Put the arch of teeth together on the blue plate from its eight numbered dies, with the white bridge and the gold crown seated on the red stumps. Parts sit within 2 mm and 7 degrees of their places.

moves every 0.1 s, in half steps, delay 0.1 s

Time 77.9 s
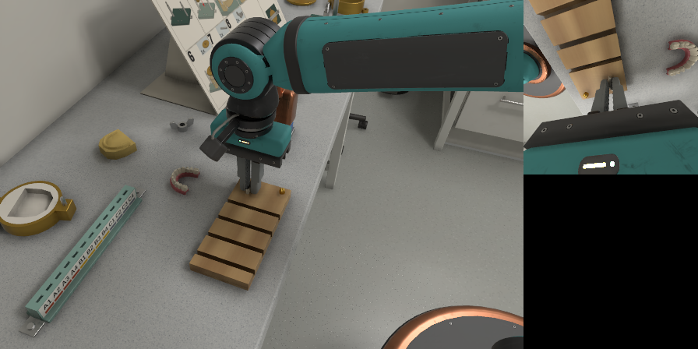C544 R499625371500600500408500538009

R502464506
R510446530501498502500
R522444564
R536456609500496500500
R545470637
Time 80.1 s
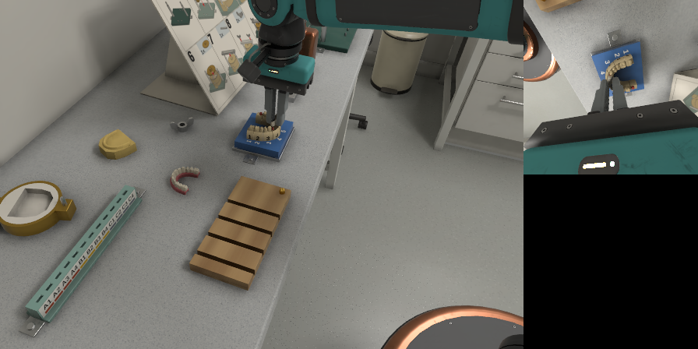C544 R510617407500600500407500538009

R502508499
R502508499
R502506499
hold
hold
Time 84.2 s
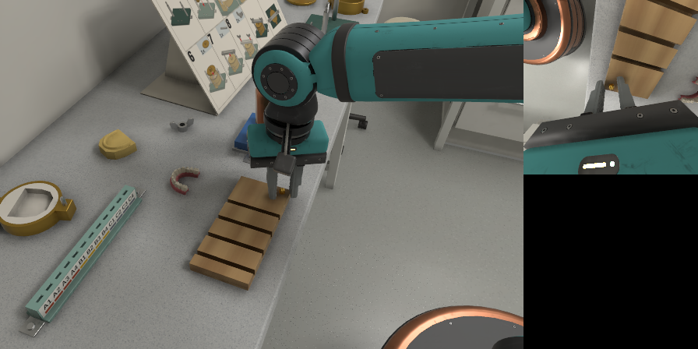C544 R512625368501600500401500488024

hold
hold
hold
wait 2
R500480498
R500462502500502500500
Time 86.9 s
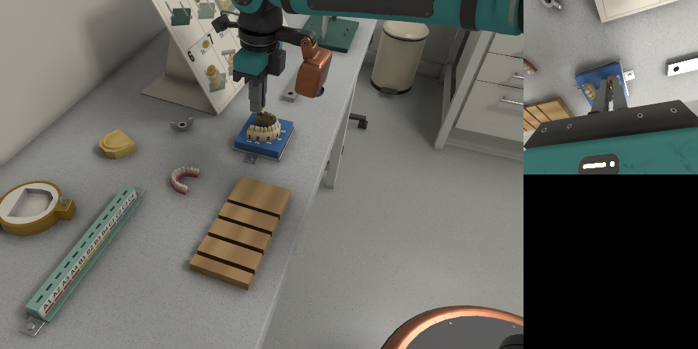C544 R502617417500600500541500591009

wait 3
R503496497
hold
hold
R501498497
R501500497
R501502497
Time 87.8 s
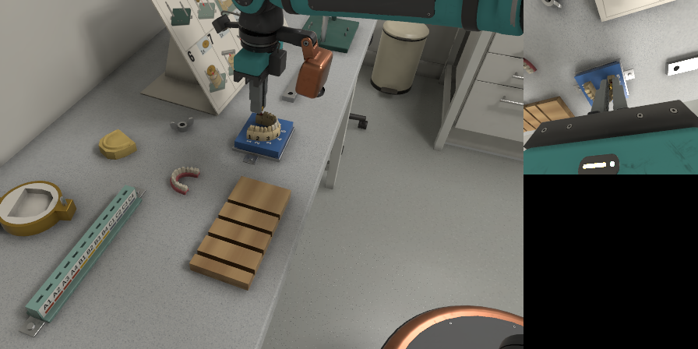C544 R502617416500600500541500591009

R503504497
R501504497
R502506499
R502508499
R502508499
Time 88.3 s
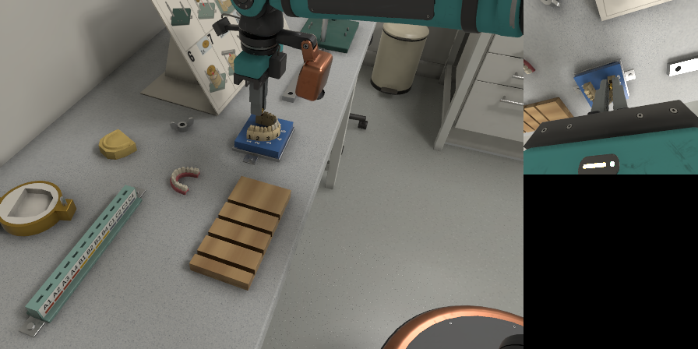C544 R502618416500600500541500591009

R501506497
hold
R501500497
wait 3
R501498497500502500507
hold
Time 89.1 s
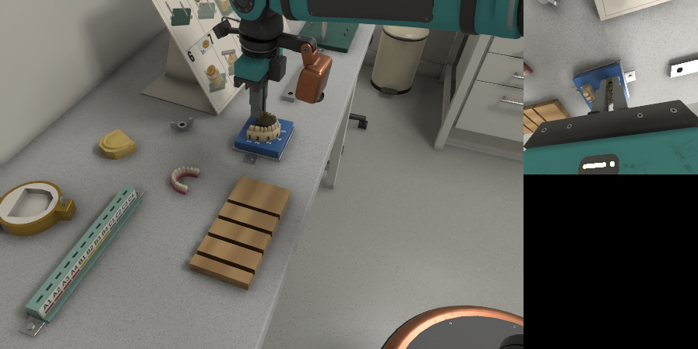C544 R502619416500600500541500591009

hold
hold
R501494497
R501480497
R501460497
R502428499
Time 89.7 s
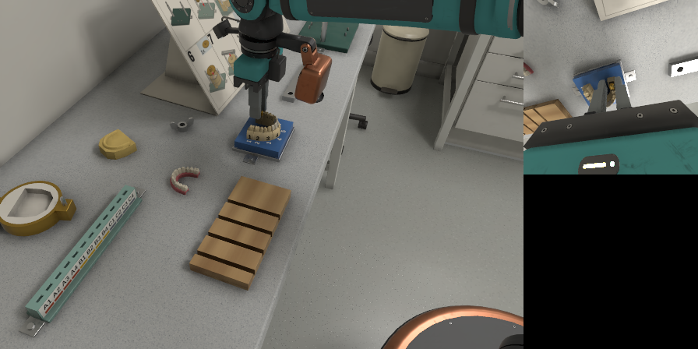C544 R502619416500600500541500591016

R502408499500500500540
R502410499500500500540
R501428497500500500540
R501456497500500500540
R501478497500500500540
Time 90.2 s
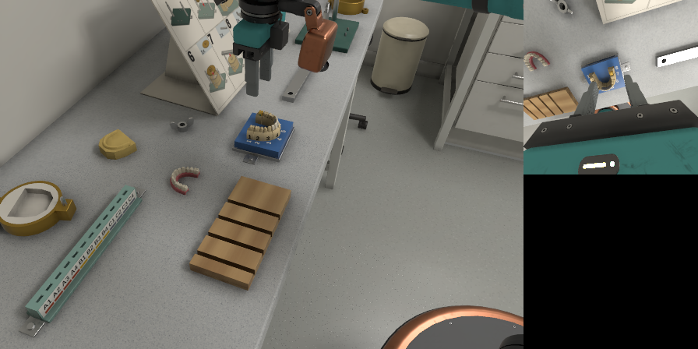C544 R502603416500600500541500591056

R501492497500500500534
R501498497
hold
hold
hold
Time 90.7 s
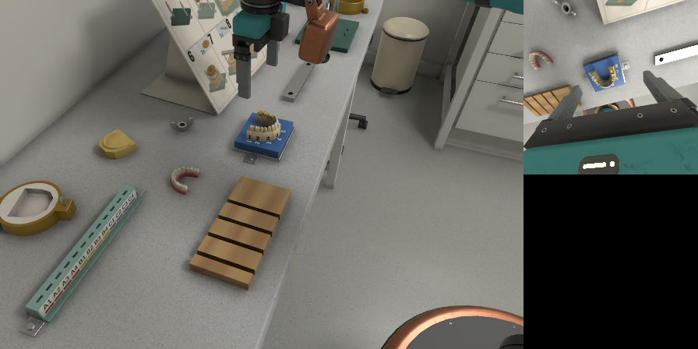C544 R502601416500600500541500591110

hold
hold
hold
hold
hold
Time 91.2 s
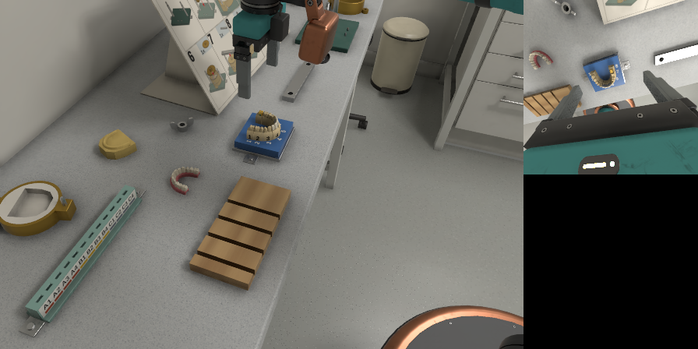C544 R502601416500600500541500591110

done
